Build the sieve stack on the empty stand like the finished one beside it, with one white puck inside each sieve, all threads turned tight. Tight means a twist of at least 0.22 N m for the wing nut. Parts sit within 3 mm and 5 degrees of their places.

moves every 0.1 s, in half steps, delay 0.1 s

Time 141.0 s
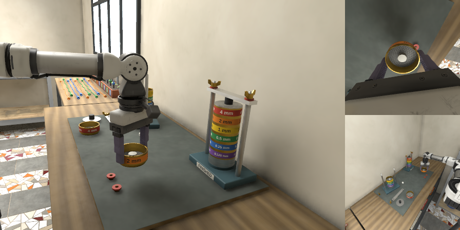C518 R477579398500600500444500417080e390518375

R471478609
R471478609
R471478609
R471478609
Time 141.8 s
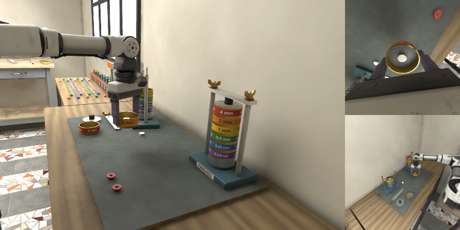C518 R466570442500600500444500417080e397510382

R469478608
R472478607
R472478607
R472478607
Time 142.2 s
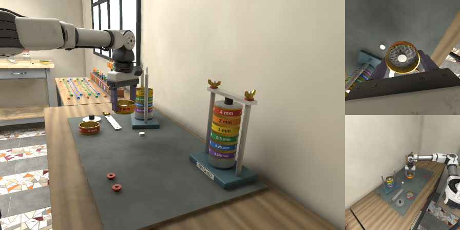C518 R460566465500600500444500417080e405506391

R472478607
R472478607
R472476607
R474476607
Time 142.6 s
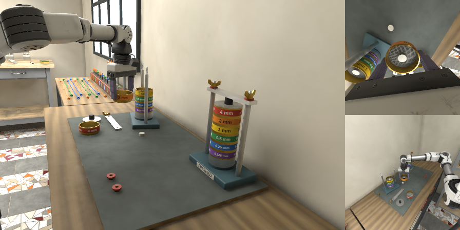C518 R455561487500600500444500417080e414502404

R479478610
R493480608
R523482600
R553484587
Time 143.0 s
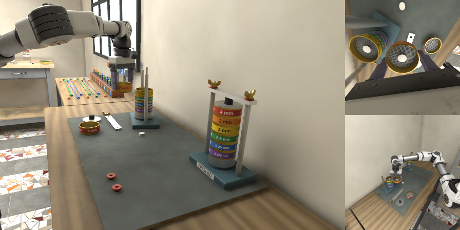C518 R452557509500600500444500417080e422499421

R581490564
R591494542
R577498522
R553500513
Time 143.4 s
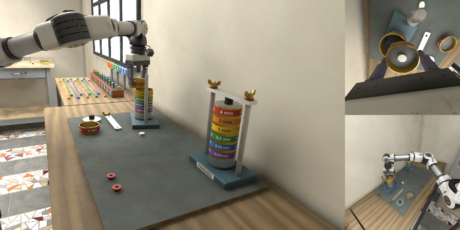C518 R468555521500600500444500417080e427501439

R528500504
R511500500
hold
hold
